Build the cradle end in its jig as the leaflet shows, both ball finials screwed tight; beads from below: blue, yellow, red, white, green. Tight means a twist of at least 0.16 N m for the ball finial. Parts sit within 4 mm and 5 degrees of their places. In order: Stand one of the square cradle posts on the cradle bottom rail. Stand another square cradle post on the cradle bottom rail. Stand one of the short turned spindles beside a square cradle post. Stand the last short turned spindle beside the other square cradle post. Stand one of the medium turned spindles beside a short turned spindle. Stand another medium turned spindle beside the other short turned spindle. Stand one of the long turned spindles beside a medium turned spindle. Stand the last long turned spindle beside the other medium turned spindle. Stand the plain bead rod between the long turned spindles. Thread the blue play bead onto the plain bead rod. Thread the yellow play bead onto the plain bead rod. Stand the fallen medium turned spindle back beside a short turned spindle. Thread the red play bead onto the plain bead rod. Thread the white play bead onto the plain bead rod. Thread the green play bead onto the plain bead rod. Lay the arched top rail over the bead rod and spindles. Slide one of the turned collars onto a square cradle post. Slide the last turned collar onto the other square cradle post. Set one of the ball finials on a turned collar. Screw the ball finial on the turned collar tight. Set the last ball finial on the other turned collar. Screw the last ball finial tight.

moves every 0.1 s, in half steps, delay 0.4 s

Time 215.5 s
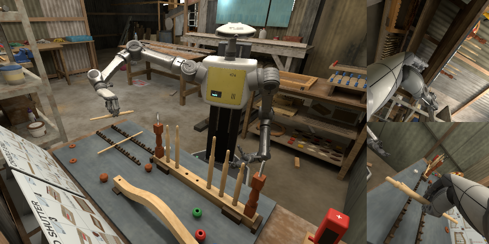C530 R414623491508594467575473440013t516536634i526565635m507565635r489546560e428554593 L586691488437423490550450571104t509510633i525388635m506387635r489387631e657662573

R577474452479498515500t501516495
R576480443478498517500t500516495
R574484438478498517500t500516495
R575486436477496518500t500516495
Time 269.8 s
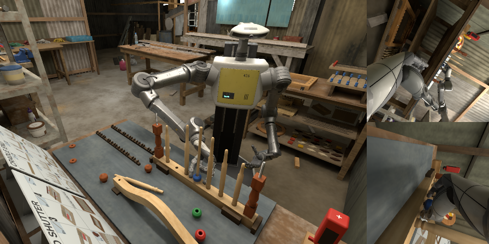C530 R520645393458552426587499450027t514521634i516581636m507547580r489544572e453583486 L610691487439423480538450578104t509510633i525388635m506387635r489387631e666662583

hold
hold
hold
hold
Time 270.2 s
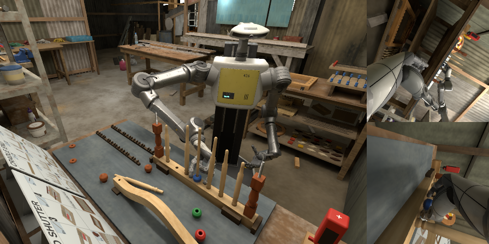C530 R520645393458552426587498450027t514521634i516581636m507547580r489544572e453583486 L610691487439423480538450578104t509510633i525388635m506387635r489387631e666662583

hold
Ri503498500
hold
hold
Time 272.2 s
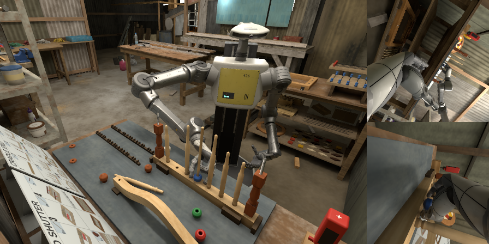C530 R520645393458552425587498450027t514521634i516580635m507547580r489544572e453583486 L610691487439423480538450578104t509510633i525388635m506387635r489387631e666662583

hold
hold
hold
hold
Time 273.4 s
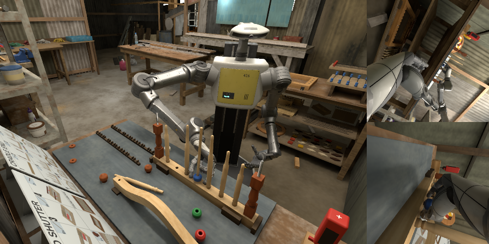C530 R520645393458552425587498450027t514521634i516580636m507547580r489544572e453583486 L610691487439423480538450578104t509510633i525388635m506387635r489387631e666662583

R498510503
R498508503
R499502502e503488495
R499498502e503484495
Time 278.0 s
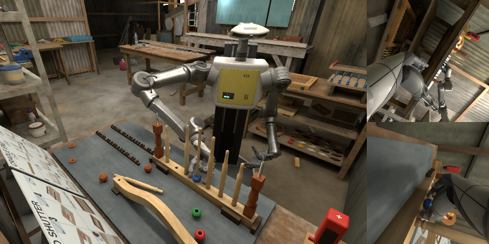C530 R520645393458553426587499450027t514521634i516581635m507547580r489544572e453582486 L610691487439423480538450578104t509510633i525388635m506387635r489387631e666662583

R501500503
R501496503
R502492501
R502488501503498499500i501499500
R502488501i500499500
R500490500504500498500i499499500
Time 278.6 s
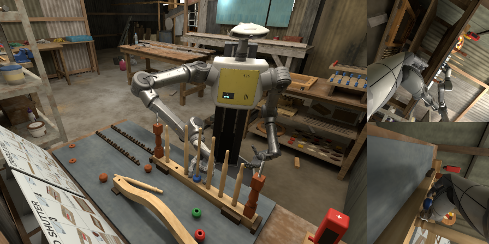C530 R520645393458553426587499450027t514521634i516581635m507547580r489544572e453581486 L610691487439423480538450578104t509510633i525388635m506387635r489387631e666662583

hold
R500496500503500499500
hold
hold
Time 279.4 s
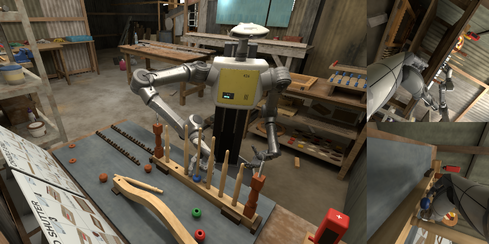C530 R520643393459556428587500451027t514521634i516581635m507547580r489544572e452578486 L610691487439423480538450578104t509510633i525388635m506387635r489387631e666662583

R525482539m500500496r500500497
R530470550501502498500t500505499i500495500r500500497e503474499
R525448539502504497500t500497500i500502501m500500502r500500501
R519424519502506497500t499495501i500505501m500500502
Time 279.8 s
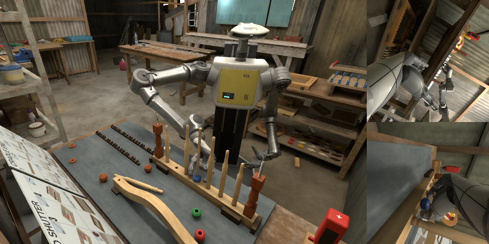C530 R521642395459556428587500450024t514523634i516579635m507547580r489544571e452578486 L610691487439423480538450578104t509510633i525388635m506387635r489387631e666662583

R511404502503510495500t499493500i500506500m500500502
R503390492504512493500t499496500m500500501e512414507
R500386488506512494500
R501386487506512494500
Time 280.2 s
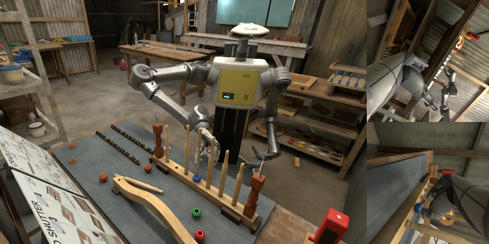C530 R526632402458557430586499448023t514524634i517578636m507547579r489544570e453570487 L610691487439423480538450578104t509510633i525388635m506387635r489387631e666662583

R501386487504512493500
R500386488504512493500e521422520
R494392487504514493500e522426521
R486402484505516492500e521438520
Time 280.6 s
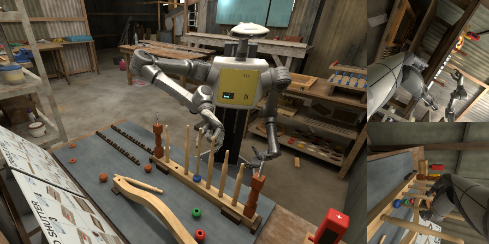C530 R526608400455562436580497441029t514520634i517582635m507547580r489544571e455551489 L610691487439423480538450578104t509510633i525388635m506387635r489387631e666662583

R472422478506520490500e514454516
R456442472507522488500e509468513
R437466468508526486500e504484509
R421482465510530485500e501494506
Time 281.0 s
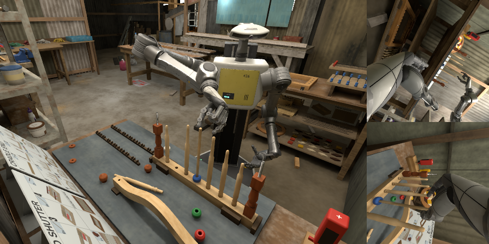C530 R524585397453567443574495433029t514520634i517582635m507547580r489544571e459536494 L611691487439423480538450578104t509510633i525388635m506387635r489387631e666662583

R413490462511532483500e499500502
R411494461511532483500e500502496
R411496461511532483500e505504489
R412496459511532483500e510506485
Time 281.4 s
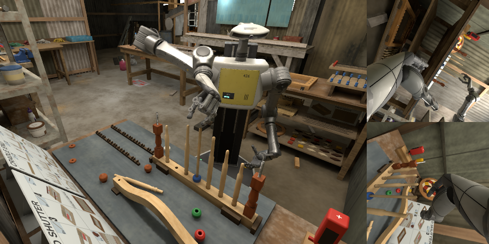C530 R511577390451576458558493419029t514520634i517582635m507547580r489544571e461531496 L610691487439423480538450578104t509510633i525388635m506387635r489387631e666662583

R410498460511532483500e513508480
R410498460511532483500e514512474
R413496462510532485500e518512467
R418498465508530486500e523512463
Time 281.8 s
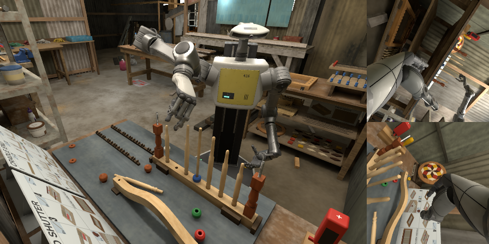C530 R491577382455586477536494407029t514520634i517582635m507547580r489544571e462532494 L610691487439423480537450578104t509510633i525388635m506387635r489387631e666662583

R440498475506520490500
R462498486503512495500
R483498494501508498500
R496498500
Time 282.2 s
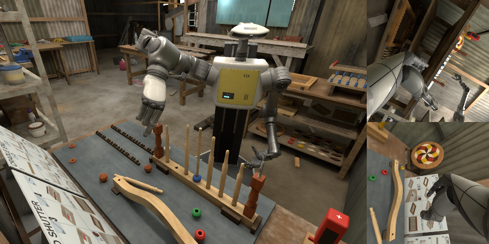C530 R472577374463593494513499401029t514520634i517582635m507547580r489544571e466534488 L610691487439423480537450578104t509510633i525388635m506387635r489387631e666662583

hold
hold
hold
B507500506
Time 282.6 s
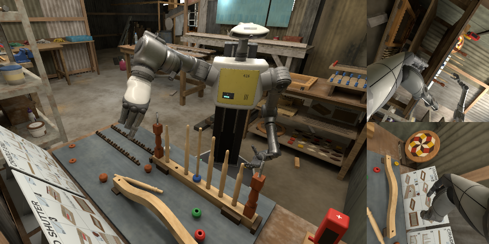C530 R467577372466594498507500400029t514520634i517582635m507547580r489544571e467535485 L610691487439423480538450578104t509510633i525388635m506387635r489387631e666662583

B520500516
B533501526
B544502535
B551502541
B554502544
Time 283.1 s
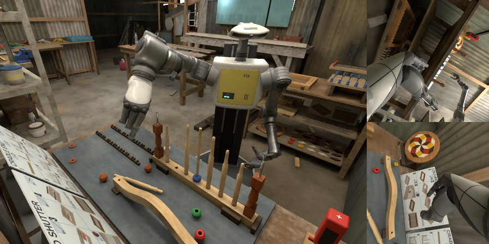C530 R470576367466594496509499400029t514520634i517582635m507547580r489544571e468535479 L611691485440423479536450579104t509510633i525388635m506387635r489387631e664662581

B553502544
B550502541
B543502535
B532501526
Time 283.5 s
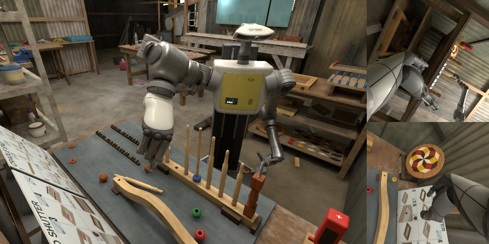C530 R491578331467594493521500402029t514520634i517582635m507547580r489544571e476536444 L617691466443423471526450582104t509510633i525388635m506387635r489387631e658662569

B518500515
hold
hold
hold
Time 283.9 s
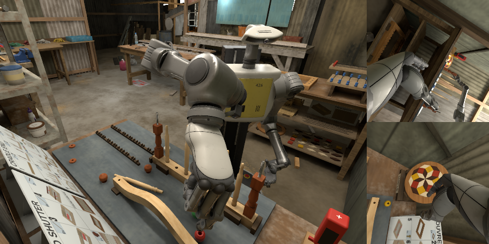C530 R513578303467594490531501405029t514520634i517582635m507547580r489544571e486535414 L624691450446423465517450585104t509510633i525388635m506387635r489387631e654662558

hold
hold
hold
hold
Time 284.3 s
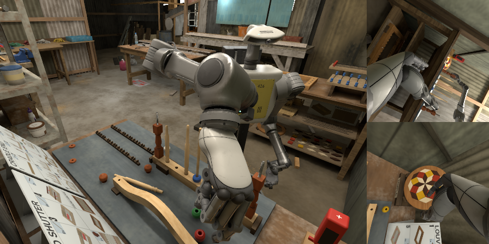C530 R515576303467594489532500405029t514520634i517582635m507547580r489544571e486535412 L625691450446423465516450585104t509510633i525388635m506387635r489387631e654662557

R500496504
hold
R502500501
hold
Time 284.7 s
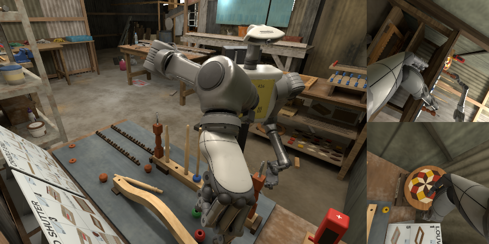C530 R515577302467594489532500405029t514520634i517582635m507547580r489544571e487535411 L625691450446423465516450585104t509510633i525388635m506387635r489387631e654662557

hold
R501512503
R501532503
R501562503
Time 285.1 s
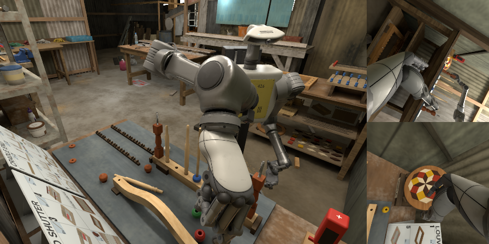C530 R515577302467594489532500405029t514520634i517582635m507547580r489544571e487535411 L625691450446423465516450585104t509510633i525388635m506387635r489387631e654662557

R500586504
R500600504e484536492
R500604504e488538490
R500606504e490544486
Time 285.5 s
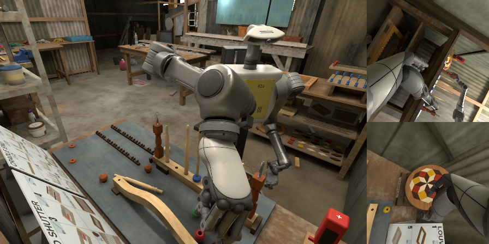C530 R515585302467594489532500405029t514520634i517582635m507547580r489544571e485538411 L625691450446423465516450585104t509510633i525388635m506387635r489387631e654662557

R500608504e492548486
R501606503e495552485
R501606503e495556485
R501598503e498556485
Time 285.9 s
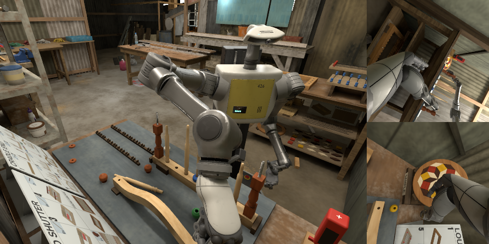C530 R515608302467594489532500405029t514520634i517582635m507547580r489544571e482547409 L625691450446423465516450585104t509510633i525388635m506387635r489387631e654662557

R500586504e501548487
R500562504
R501536503
R501516503
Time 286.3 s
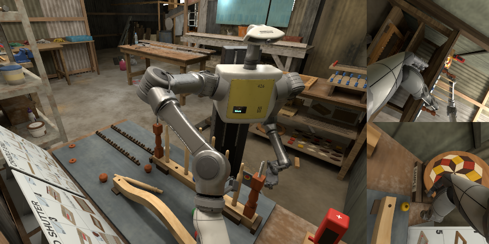C530 R515631302467594490532500405029t514520634i517582635m507547580r489544571e481558406 L625691450446423465516450585104t509510633i525388635m506387635r489387631e654662557

hold
R502496501
hold
hold
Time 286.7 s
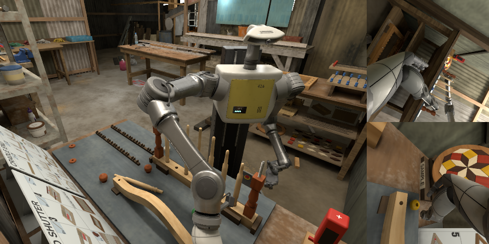C530 R515641303467594489532500405029t514520634i517582635m507547580r489544571e481564405 L625691450446423465516450585104t509510633i525388635m506387635r489387631e654662557

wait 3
R502496504
hold
R502496501
hold
hold
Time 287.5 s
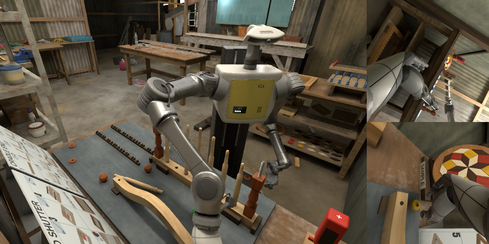C530 R515641303467594489532500405029t514520634i517582635m507547580r489544571e481564405 L625691450446423465516450585104t509510633i525388635m506387635r489387631e654662557

R501504503
R501514503
R498526503
R498534503
R499534502
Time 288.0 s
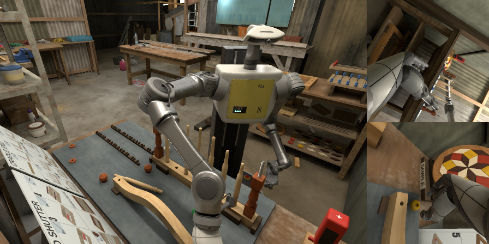C530 R515641302467594489532500405029t514520634i517582635m507547580r489544571e481564404 L625691450446423465516450585104t509510633i525388635m506387635r489387631e654662557

R501530503
R501524503
R501516503
hold
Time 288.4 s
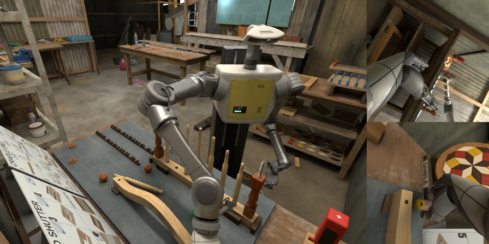C530 R515647303467594489532500405029t514520634i517582635m507547580r489544571e481569404 L625691450446423465516450585104t509510633i525388635m506387635r489387631e654662557

R502500501
hold
Rt501504500i500497500
Rt501506500i500496500
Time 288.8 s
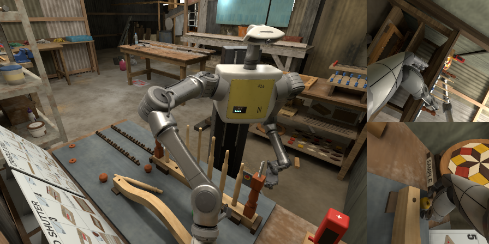C530 R515653303467594489532500405029t514520634i517582635m507547580r489544571e481572403 L625691450446423465516450585104t509510633i525388635m506387635r489387631e654662557

Ri500496500
Rt501504500i500496500
Rt501503500i500496500
Ri500496500
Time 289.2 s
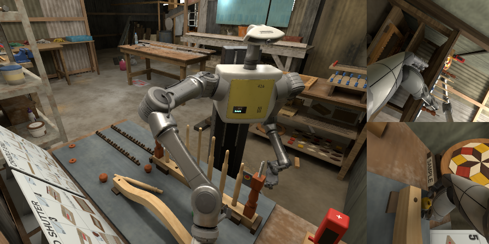C530 R515653303467594489532500405024t514523634i517580635m507547580r489544571e481572403 L625691450446423465516450585104t509510633i525388635m506387635r489387631e654662557

Rt501503500i500496500
Rt499500500i500499500
Rt500505499i500496499m500500499r500500499
Rt501509498i501491498m500500496r500500497
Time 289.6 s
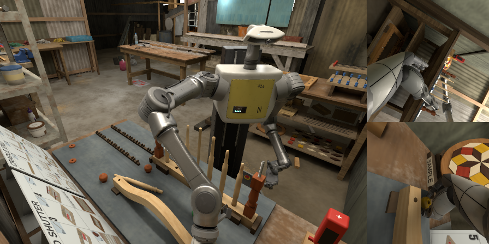C530 R515653303467594489532500405018t515527634i517575635m507547580r489544571e481572403 L625691450446423465516450585104t509510633i525388635m506387635r489387631e654662557

R501494503t501511498i501490498
R501488503t501511498i501489498m500500497r500500497
R503476502t501511498m500500497r500500497e501484503
R505462503500498500500t500512497i501488497m500500497r500500497e500474504
R514446511500492500500t501512497m500500497r500500497e494464510
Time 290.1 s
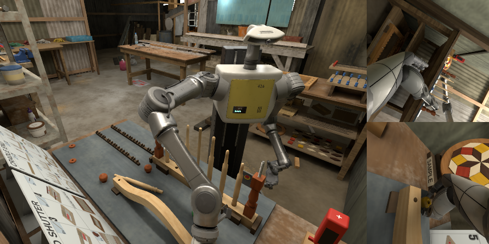C530 R515652303467594489532500405016t515528634i517574635m507547577r489544568e481572403 L625691450446423465516450585104t509510633i525388635m506387635r489387631e654662557

R527432521500482500500t501512497m500500497r500501497e488454516
R539422532500472500500t501512497m500500497r500501497e487442520
R549414538500466500500t500512497i502488497m500500497r500501497e487438525
R555410544500464500500t500512497m500501497r500501498
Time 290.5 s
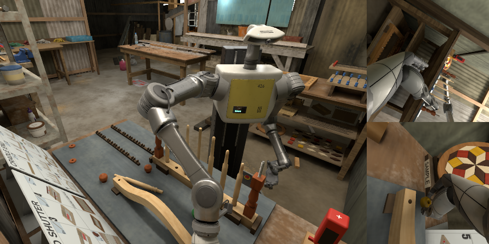C530 R516645303468594488534500406015t515529634i516573635m507547573r489544565e480566405 L625691450446423465516450585104t509510633i525388635m506387635r489387631e654662557

R558408543502462501500t500512497
R556408542503462499500t500512497r500501499
R558408543503462499500t500512497m500501499
R558408543500462500500t500512497
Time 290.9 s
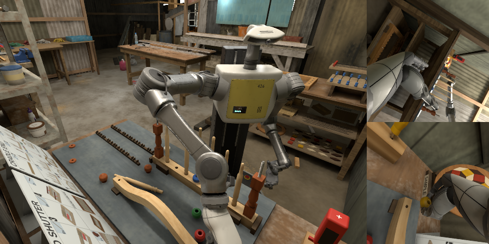C530 R526627311472594480556499417016t515529634i516573635m507547569r489545561e476553410 L625691450446423465516450585104t509510633i525388635m506387635r489387631e654662557

R556410542500462500500t500512497e507454519
R556410542503462499500t500512497e509458515
R558408543503462499500t500512497e511468509
R556412542502464501500t500512497e513476506
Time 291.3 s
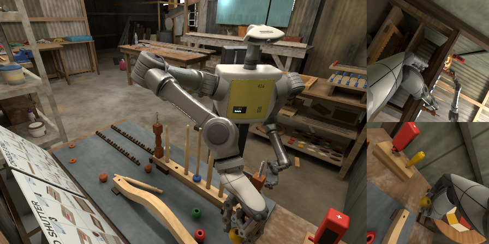C530 R539607319478594473577499436016t515529634i516573635m507549567r489546560e475542415 L625691450446423465516450585104t509510633i525388635m506387635r489387631e654662557

R553420540502466501500t500512497e516482501
R549436535501472498500t500512497e515484498
R541462528501482498500t500512497
R529484521t500512497
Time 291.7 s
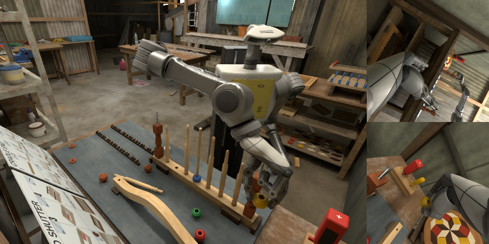C530 R551588328486594468592500460016t515529634i516573635m507549567r489546560e477535418 L625691450446423465516450585104t509510633i525388635m506387635r489387631e654662557

R519496514502498501500t500512497
R511500509t500512497
Rt500512497
Rt500512497
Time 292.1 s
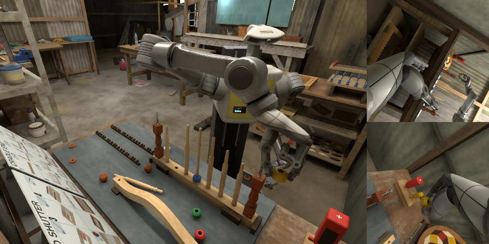C530 R560579334491594466597500474016t515529634i516573635m507549567r489546560e479532418 L625691450446423465516450585104t509510633i525388635m506387635r489387631e654662557

Rt500512497
Rt500512497
Rt500512497 B496500497
Rt500512497 B486500489
Rt499512497 B472500477
Rt499512497 B458501466
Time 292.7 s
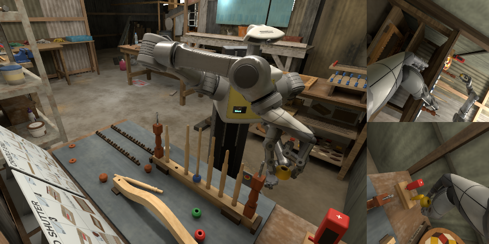C530 R561580335491594467597500474016t515529634i516573635m507549567r489546560e480531418 L625691450446423465516450585104t509510633i525388635m506387635r489387631e654662557

Rt499512497 B448502458
R500494507498500499500t499512497 B443502453
R503500499t499512497 B443502452
Rt499512497 B447502456
